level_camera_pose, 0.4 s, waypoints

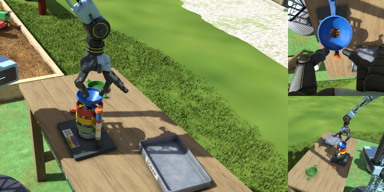R -131 624 1012, 0 100 0, 92 0 39, 40, tips 0 -33 176, 30 125 157, 0 31 178, -30 125 157. Base. Camera 1652, 6 52 85, 99 -12 0
R467656503500600500592500539040t500500500i500500500m500500500r500500500 B500500500

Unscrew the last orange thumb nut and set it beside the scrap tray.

R474658492500600500599500516040m500499500
